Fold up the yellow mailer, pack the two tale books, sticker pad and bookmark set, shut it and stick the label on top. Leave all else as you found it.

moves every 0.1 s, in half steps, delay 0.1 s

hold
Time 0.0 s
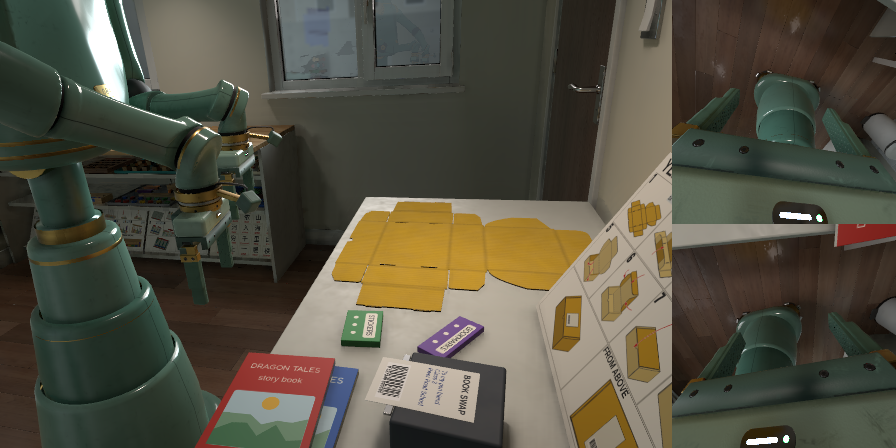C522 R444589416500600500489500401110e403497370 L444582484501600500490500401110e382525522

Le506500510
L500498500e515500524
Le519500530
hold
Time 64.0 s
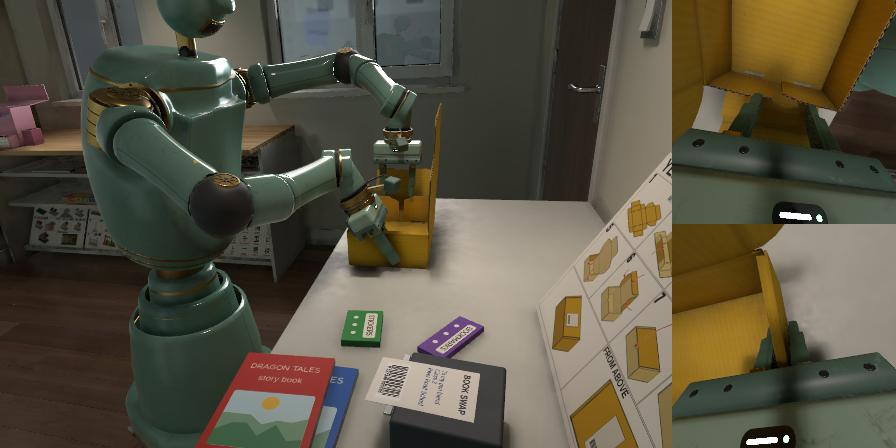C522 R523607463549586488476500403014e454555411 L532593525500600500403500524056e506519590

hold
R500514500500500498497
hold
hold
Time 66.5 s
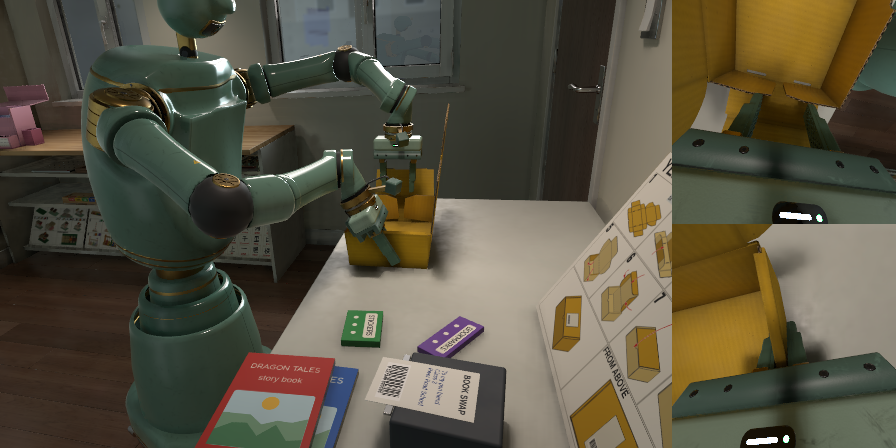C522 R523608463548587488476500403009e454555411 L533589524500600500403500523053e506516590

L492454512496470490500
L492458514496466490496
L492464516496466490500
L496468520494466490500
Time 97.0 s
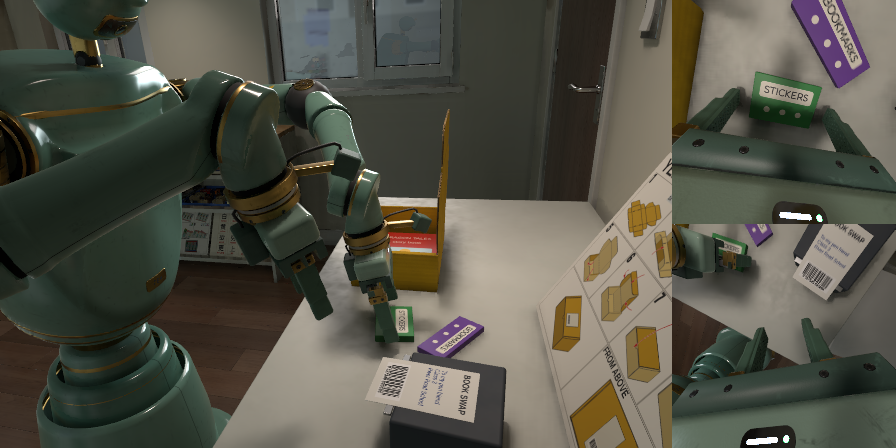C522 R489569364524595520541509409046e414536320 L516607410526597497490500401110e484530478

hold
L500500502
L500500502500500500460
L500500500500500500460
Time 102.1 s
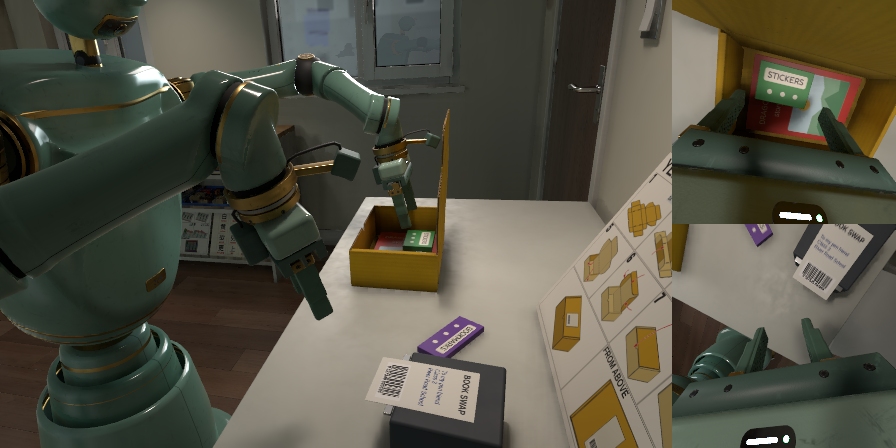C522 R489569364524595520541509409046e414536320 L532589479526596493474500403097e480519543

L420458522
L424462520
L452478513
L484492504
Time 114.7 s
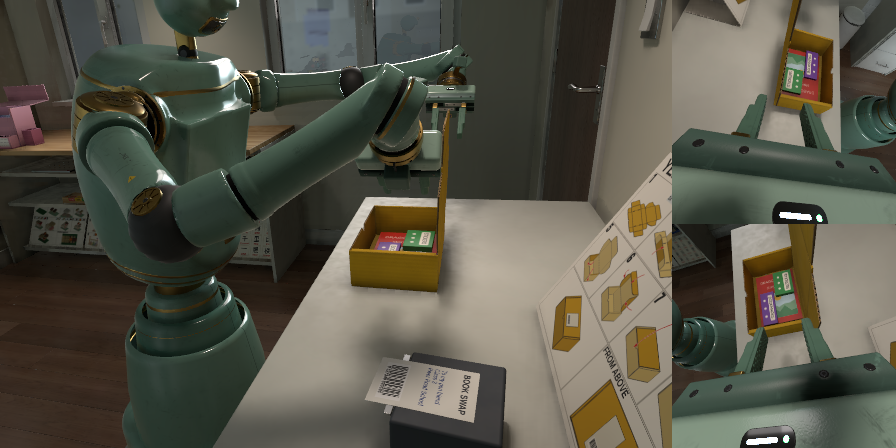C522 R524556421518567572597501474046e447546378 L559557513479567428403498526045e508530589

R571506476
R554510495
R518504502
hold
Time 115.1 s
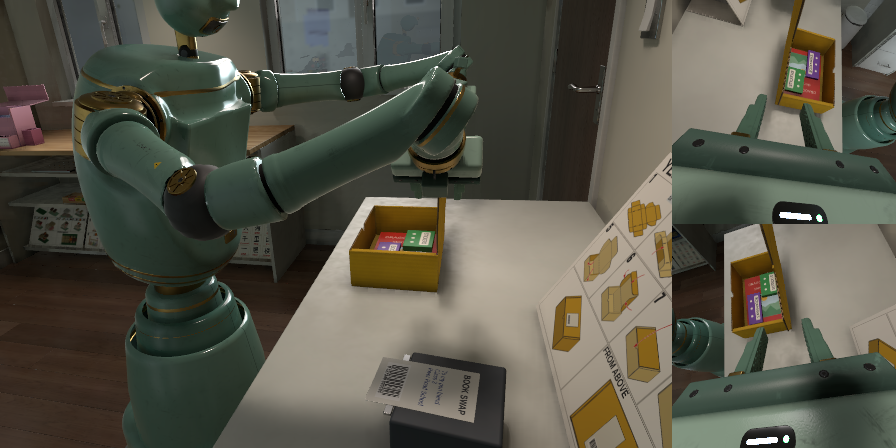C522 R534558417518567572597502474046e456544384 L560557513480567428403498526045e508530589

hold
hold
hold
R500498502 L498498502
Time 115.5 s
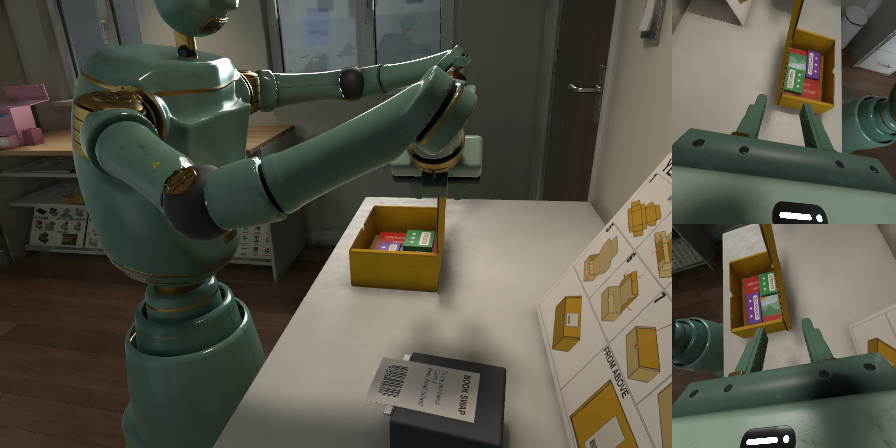C522 R534558418518567572597502474046e456544384 L560557513480567428403498526045e508530589

L500498502
R500500502
hold
hold
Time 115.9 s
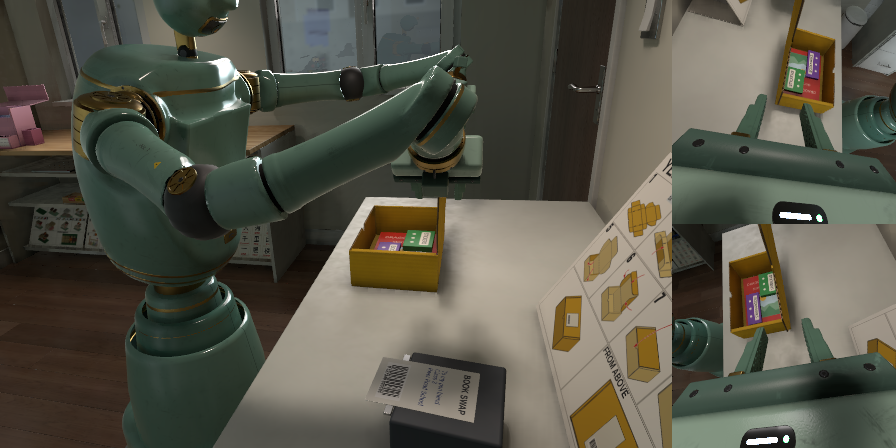C522 R535558418518567572597502474046e456544384 L560557514480567428403498526045e508530589

hold
R503516522500500500493 L492518482500500500494e500522496
R505534542500500500491 L485536464500500500492e504534490
R507538542 L487538460
R507532536 L487530464
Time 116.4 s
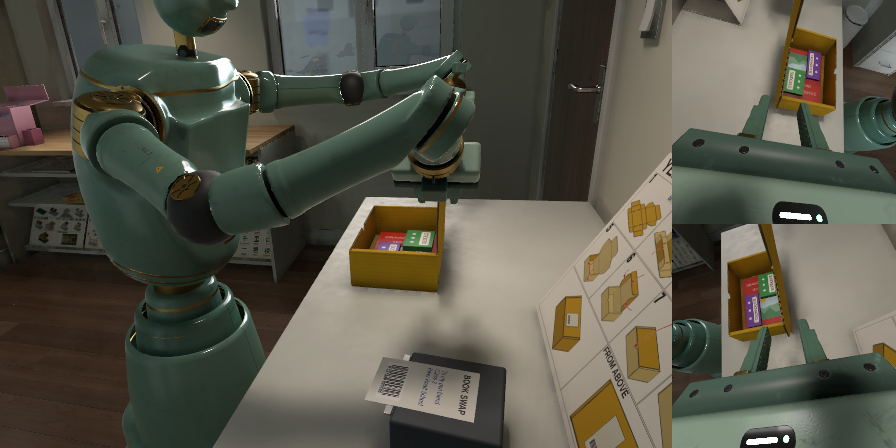C522 R535562422518567572597502474037e456547385 L558561510480567428403498526037e508534588

R505528534 L487526466
R505526532 L489526470
R504516518 L496516482
R500504506500500500497 L498504496500500500497
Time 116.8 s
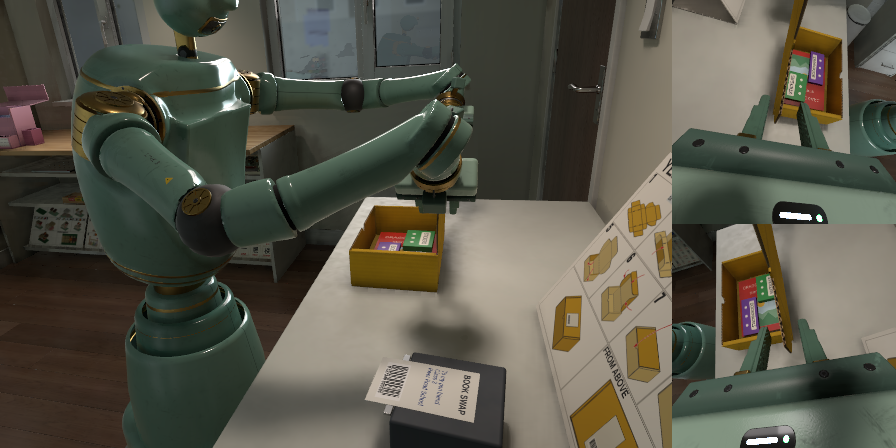C522 R537569430518567572597502474037e457552388 L556568502480567428403498526037e509538585

R498498500500500500497 L498498502500500500497
R498498500500500500484 L498498500500500500483
L498500500
R500498500500500500482 L498500500500500500483
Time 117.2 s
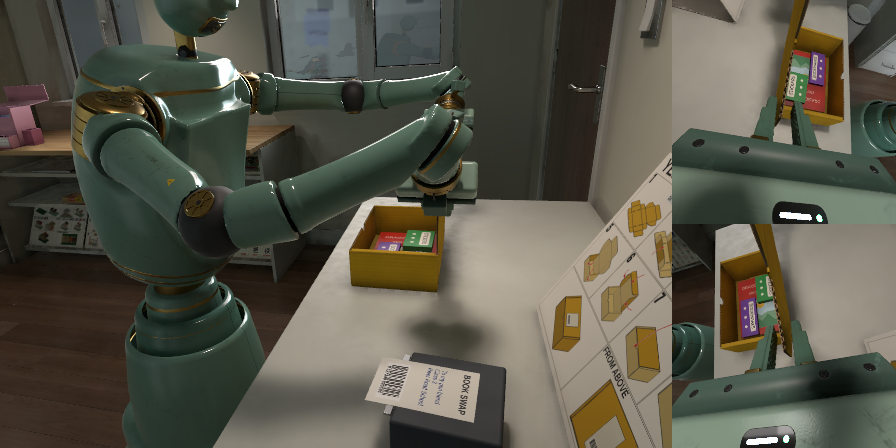C522 R537569431518567572597502474018e457552389 L556568501480567428403498526017e509539585

hold
R498498502500502498500 L498498500500498500500
R494498502500516498500 L494498500502484500500
R490498504500532500500 L488498500502468500500
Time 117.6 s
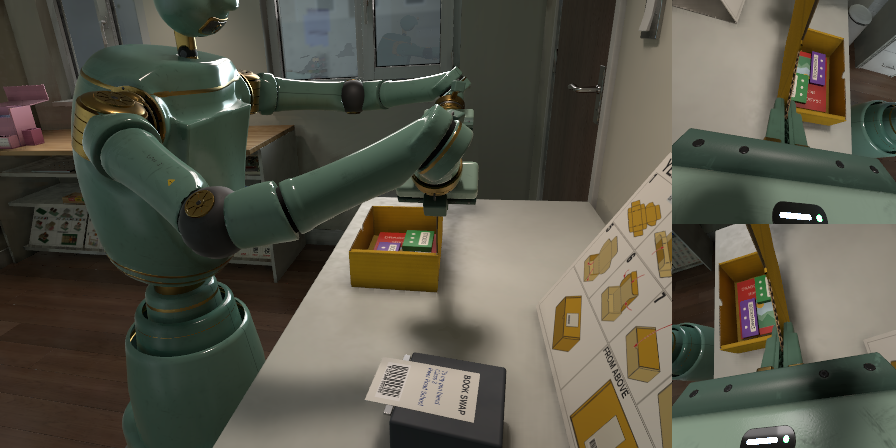C522 R537569431519567572596502473002e457552388 L556569501480567428403498525002e509539585

R486498506500538500500 L484498502502462500500
R486498508500538500500 L484500500502462502500
R488498508500536500500 L486500500502462502500
R488498508500536500500 L486502498502464502500
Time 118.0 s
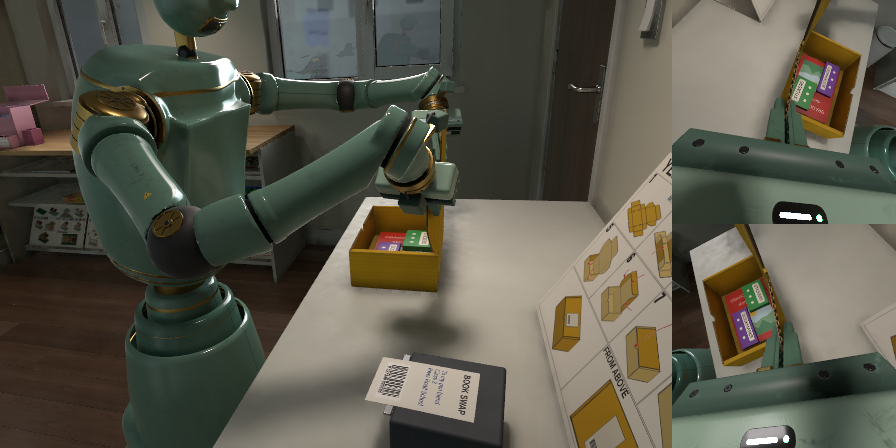C522 R535569431538567564586501448002e448556382 L554568502501567425400500498002e503539596

R490498510498538498500e472512489 L488502498504462502500
R492498510498538498500 L488504498504462500500
R496500510498536496500 L490506498502462498500
R496500510500536494500 L492506496502464498500
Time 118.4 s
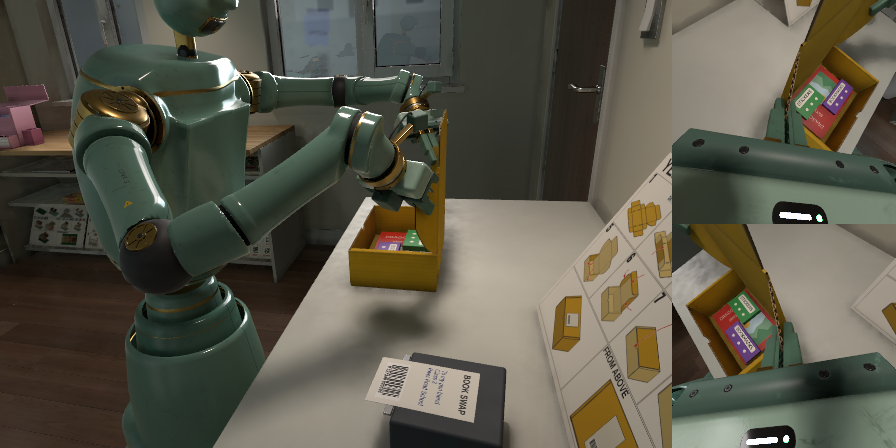C522 R533569433557567548564500423002e440559379 L551568501527565429406501465002e499535604

R498502508500536494500 L496508494502464498500
R502502508498536494500 L500508494502462498500
R504502508498536492500 L502510494500462496500
R508504508500536490500 L504512492500464494500
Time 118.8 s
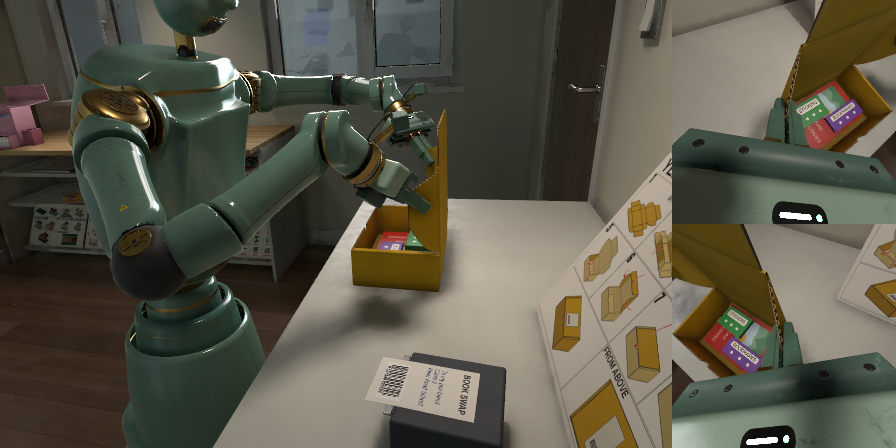C522 R532569435570564531543498410002e439561379 L549568500546563437418503443002e499535603

R508504506500536490500 L506512492500464496500
R510504506500536490500 L508512492498462496500
R512504506502536490500 L510512492496462494500
R514504506502536488500 L512512490496464494500
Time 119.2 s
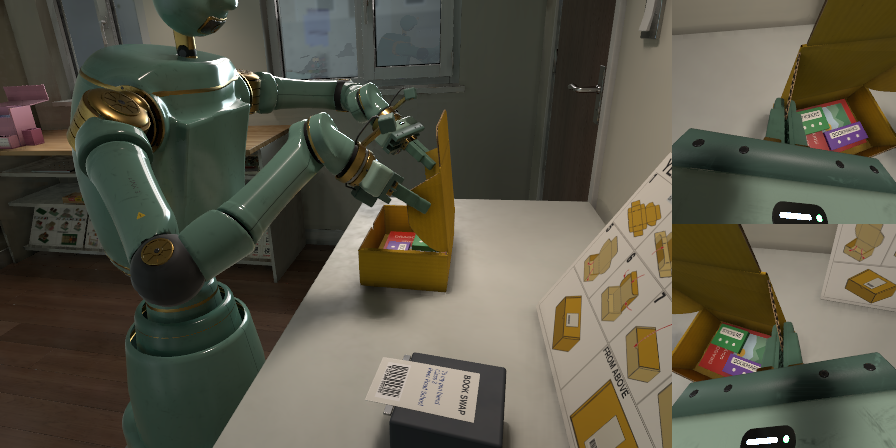C522 R534570437581558510516496401002e442566384 L549569498565557450437504422002e503540597

R514506506502536488500 L514512490494464492500
R512506506504534488500 L512512492494464492500
R510506506504534486500 L512512492492464492500
R512508506506534486500 L512514492492464490500e511532442
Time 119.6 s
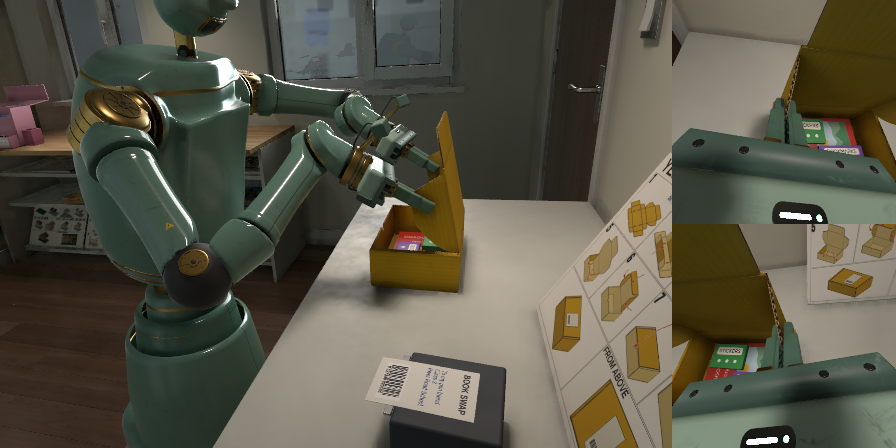C522 R537571439586549486485498401002e448577398 L551570494582548468463501407002e507548583

R512510504504530484500 L512516494492468488500
R510512502504524480500 L512518496492472486500
R506518500499514474500 L510522500491482478500
R502522498493506468500 L508528506493492470500
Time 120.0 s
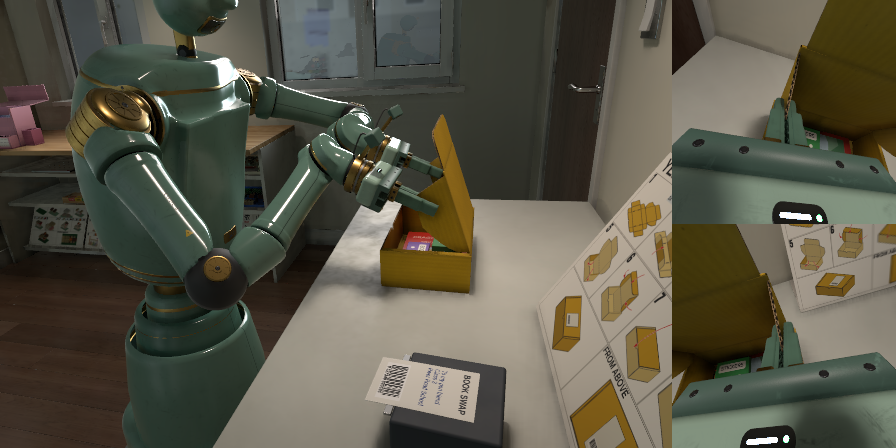C522 R539573440588535468465504407002e448582405 L552572492592535482483495402002e507556574

R494526498491500466500e471506473 L500530510495498466500e488526504
R486528498489496468500e469504473 L494530512497498466500e490524504
R482530498489496468500e470508481 L490530514497498466500e486530500
R482530498491498470500 L490528512497498468500e484532498
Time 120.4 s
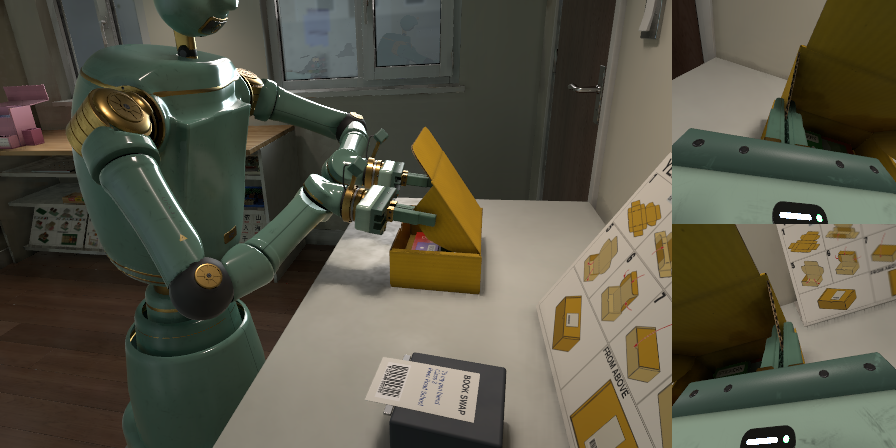C522 R538578441594510468467505406002e443583400 L551577492597510479480494402002e505560576

R486520498496500482500 L496518510500496480500e490522496
hold
hold
hold
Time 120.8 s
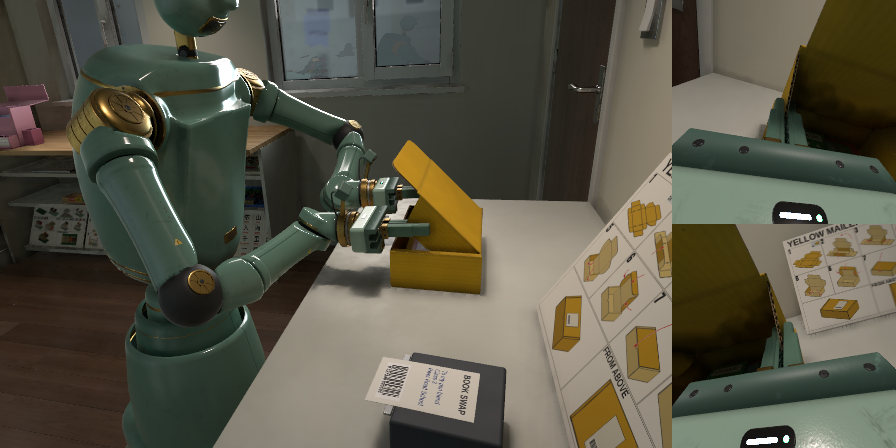C522 R536581441595493469470504405002e440584399 L549581493597494477477494403002e503565575

L504500508502494502512
hold
L504500504
hold
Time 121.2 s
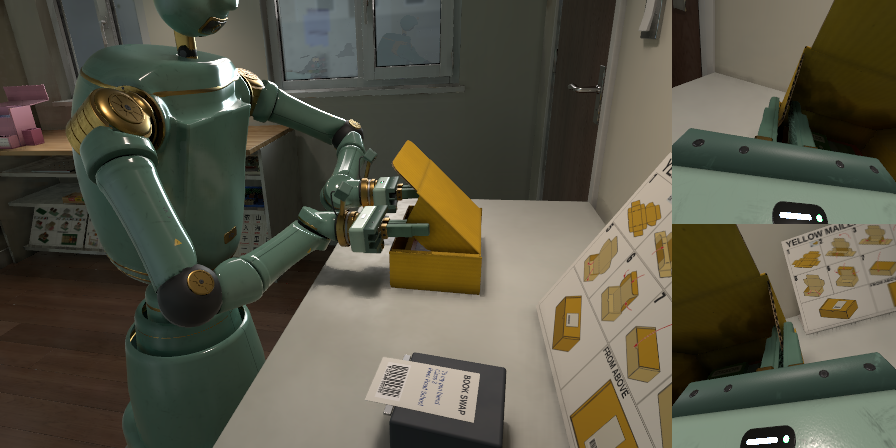C522 R535581441595494469469505405002e440584399 L549581494597495478478495403014e503565576

L496500500
L476500505
L454502509
L444502513e484522510
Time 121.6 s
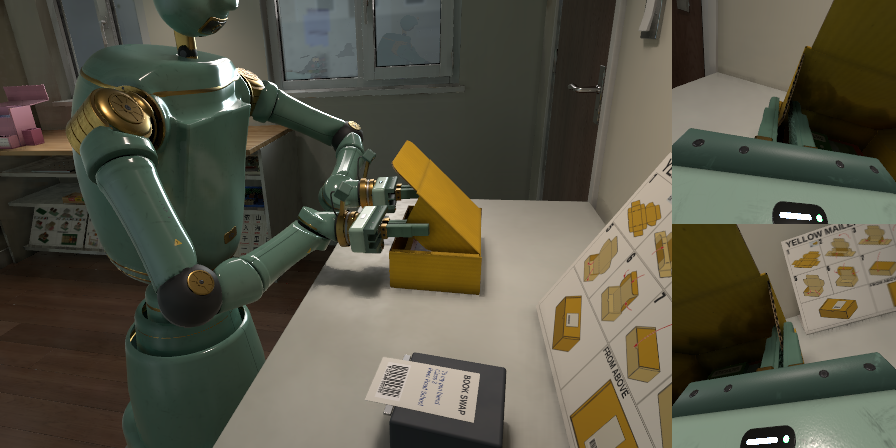C522 R535581441595494469469505405002e440584399 L547581494598495479479495402014e502566576

L446500515502500500500e484520510
L463490525512496508500e488510518
L479480534522490517500e493498522
L487476536526490521500e496492520
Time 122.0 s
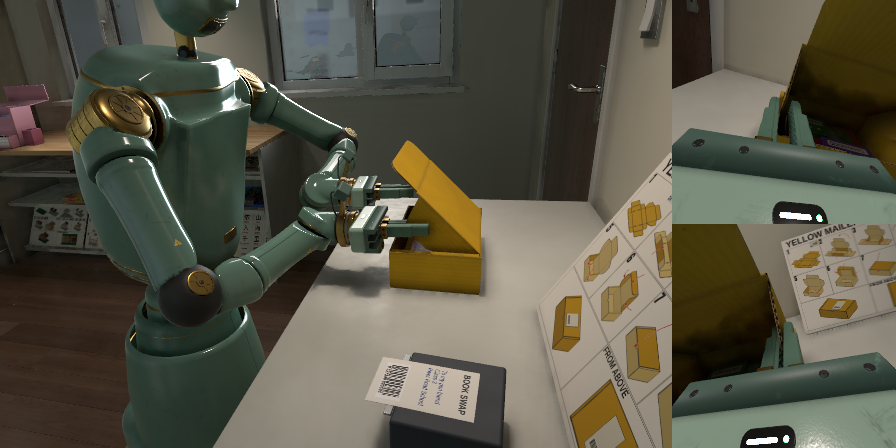C522 R535581441595494469469505405002e440584399 L536581498598499480480498402014e499570579

L493472534526492521500
L499464526527496523500
L502456518527500523504
L508448508526504521500
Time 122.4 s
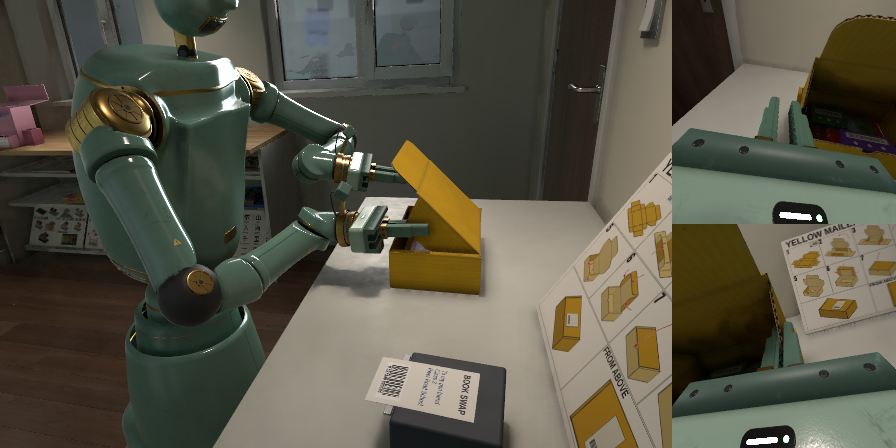C522 R535581441595494469469505405002e440584399 L535575506597519488485515402014e499568583

L512444500526506521500e524470485
L512440498527508523500
L512440498527508523504
L512442498527508523500e525468467
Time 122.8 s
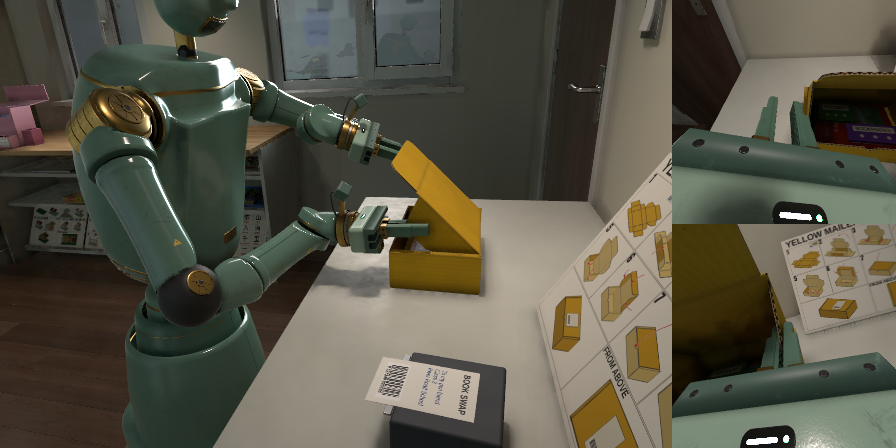C522 R535581441595494469469505405002e440584400 L537563507592538490477531408018e503562581

L512444496527510523500e531438473
L512448492524512521500e534414483
L508454490524512521508e528406489
L506462484524516521500e520416488
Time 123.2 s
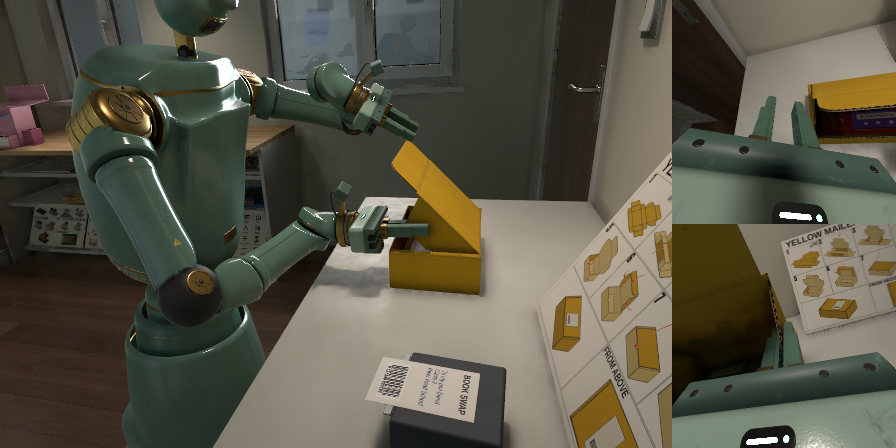C522 R535581441595493469469505405002e440584400 L540550506583555492464544418022e509549575

L503470474522520519506e514432482
L499480466520522518500e509452476
L499484462520524516506e507462474
L499488460520526514500e505462474
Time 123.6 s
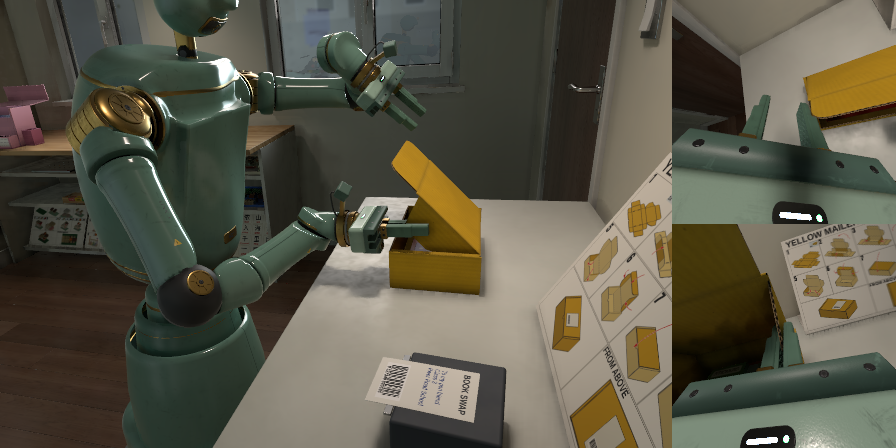C522 R535581441595493469469505405002e440584400 L541544500573567493446551433036e513534571

L499488460518526514506e505470472
L497488460518528514500
L497490458518528516506
L497490456518526514500e501480458
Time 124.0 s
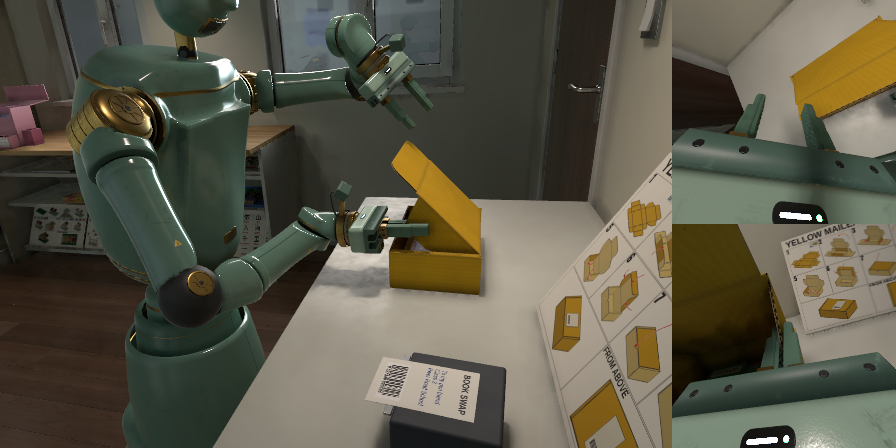C522 R535581441595493468469505405002e440585399 L541541492564576490429554454048e514527564

L497492454518526514504e499474456
L495498448516528514500e497486450
L493502442516530514503e495498442
L493508438514530514500e492506434
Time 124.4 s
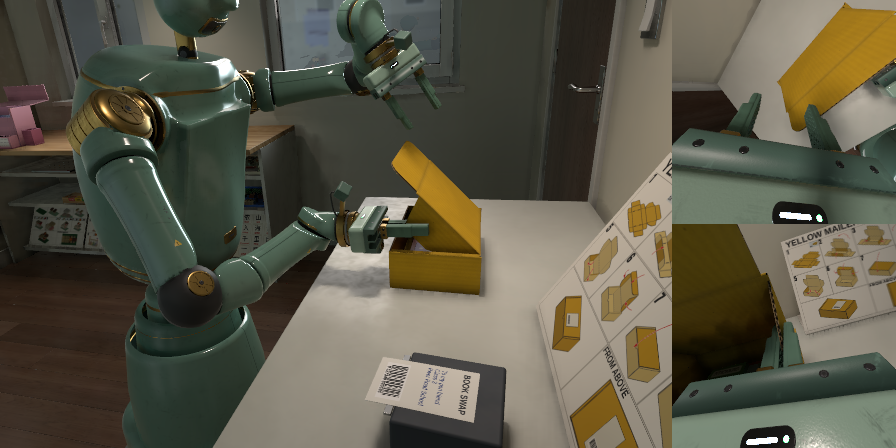C522 R535581441595494468469505405002e440584400 L541540481553584490416550478058e514523553

L490512434514528514503e488510430
L490514432514528514500
L490514430512530514504
L490514430512530514500
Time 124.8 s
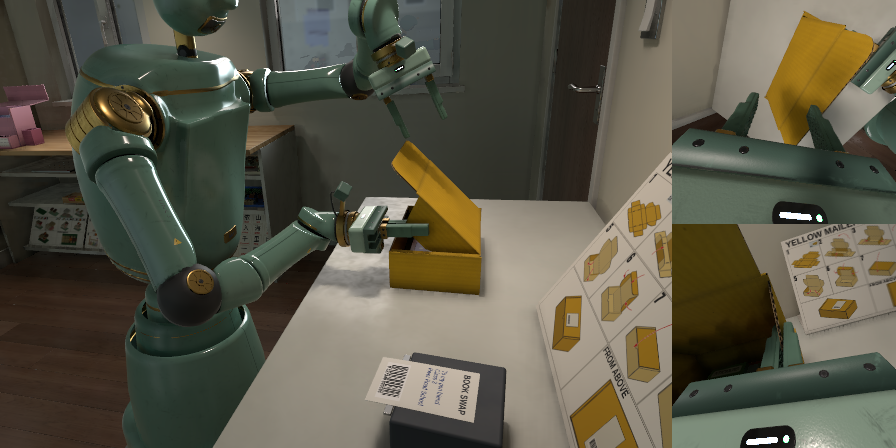C522 R535581441595494469469504405002e440584400 L539542467540591491409540504064e511524537

L488512434512528512500
L491508460506516506500
L498502488
hold
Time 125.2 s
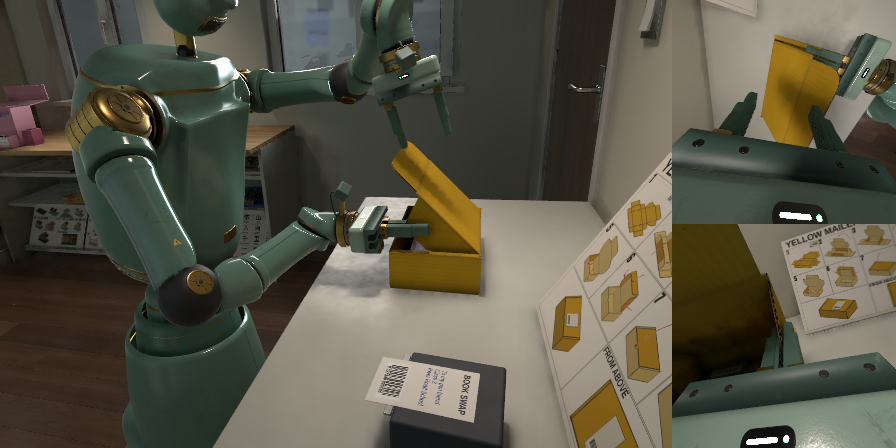C522 R535581440595493469469505405002e440584400 L536545454530595492408531524068e505524523

L500498500500500500500
hold
hold
L496516504
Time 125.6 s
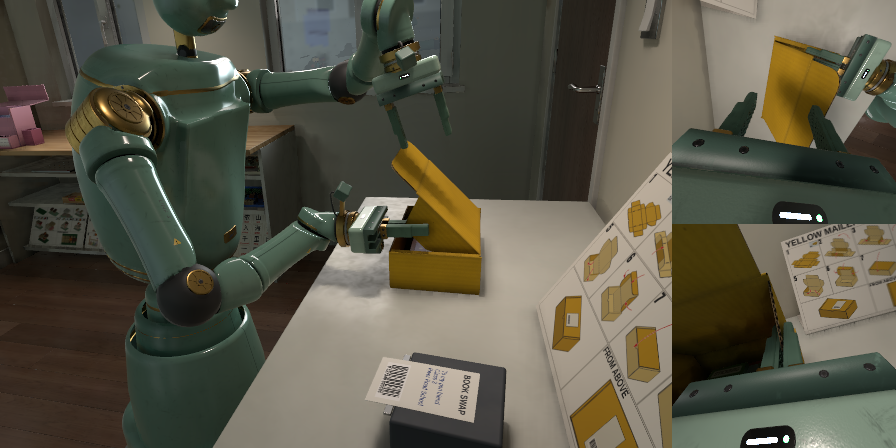C522 R535581440595493469469505405002e440584400 L536545454530595492408531525068e505523522

L492530506500502500500
L488532508500502502500
L482528508500502504500
L478530507502500508500
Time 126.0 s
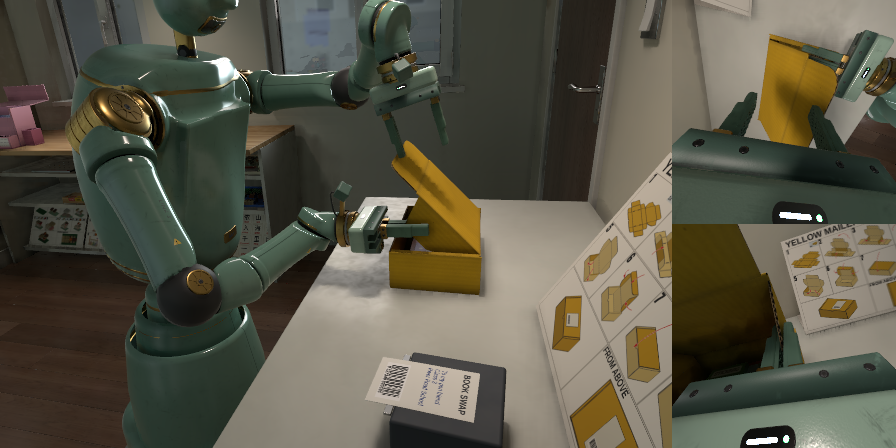C522 R535581440595493469469505405002e440584400 L535550455529595492408530525068e506527525

L478532507504500510500
L482534504504500512500
L486536504504500514500
L488536502504500514497
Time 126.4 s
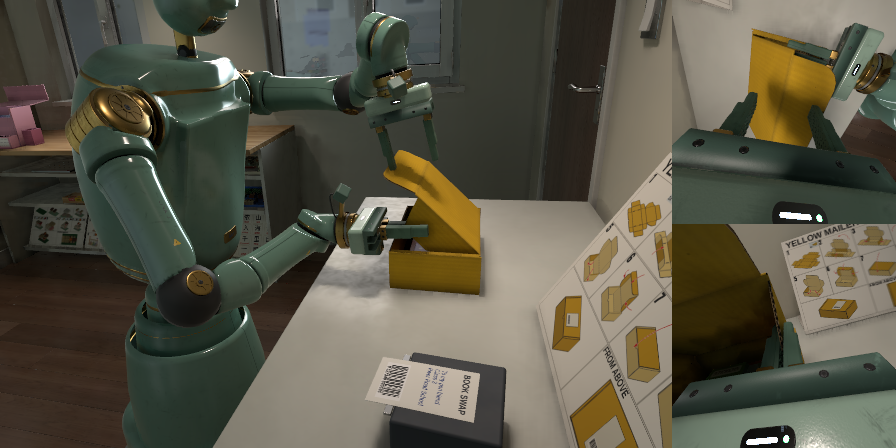C522 R535582441595492469469505405002e440584400 L531558456521598494406522526068e507531526

L492538500504500514500
L498538500504500514500
L500534500502500514500
L500520500
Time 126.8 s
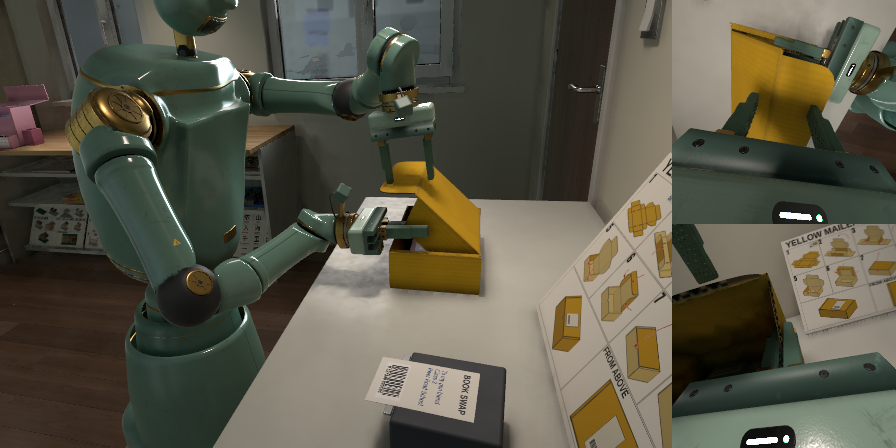C522 R535582441595493469469505405002e440584400 L530565457512599497404512526064e506534525

R502500500502498504512 L500510500500500502500
hold
hold
hold
